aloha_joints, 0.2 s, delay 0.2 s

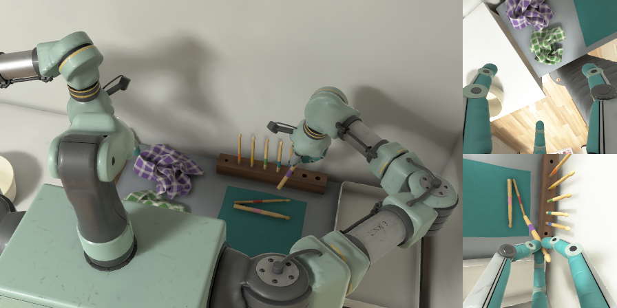R joints 73 42 -79 93 99 -88 103, 580 -201 179, 23 17 -96, 88 -45 13, 5, tips 0 -7 145, 11 5 146, -11 5 146. L joints 90 50 -78 126 -126 124 -57, 397 218 317, 0 0 -100, 0 -100 0, 142, tips 0 82 147, 71 -41 147, -71 -41 147. Torso joints 471. Camera -302 -239 1205, 63 15 -76, 24 -97 0
[1.576, 0.868, -1.359, 2.191, -2.200, 2.167, -0.993, 1.00, 0.000, 0.082, 0.147, 0.071, -0.041, 0.147, -0.071, -0.041, 0.147, 1.266, 0.727, -1.374, 1.631, 1.721, -1.535, 1.795, 0.03, 0.000, -0.007, 0.145, 0.011, 0.005, 0.146, -0.011, 0.005, 0.146, 0.471]

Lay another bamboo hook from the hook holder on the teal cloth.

[1.576, 0.868, -1.359, 2.190, -2.200, 2.167, -0.993, 1.00, 0.000, 0.082, 0.147, 0.071, -0.041, 0.147, -0.071, -0.041, 0.147, 1.241, 0.760, -1.354, 1.607, 1.887, -1.496, 1.906, 0.00, 0.000, -0.006, 0.144, 0.001, 0.002, 0.141, -0.001, 0.002, 0.141, 0.471]
